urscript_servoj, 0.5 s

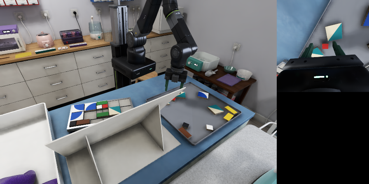R joints 5 43 90 -1 47 53, 537 -113 56, -1 -1 -100, 85 53 -1, 67. Torso joints 495. Base. Camera 944 -711 541, -62 52 -58, 64 77 1
servoj([0.0949, 0.7530, 1.5771, -0.0119, 0.8147, 0.9246])
rq_move(101)
set_torso([0.495])
set_base([0.000, 0.000, 0.0000])

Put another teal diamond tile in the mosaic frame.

servoj([-0.0064, 0.7984, 1.5418, -0.0079, 0.8001, 0.8868])
set_base([0.000, 0.000, 0.0001])
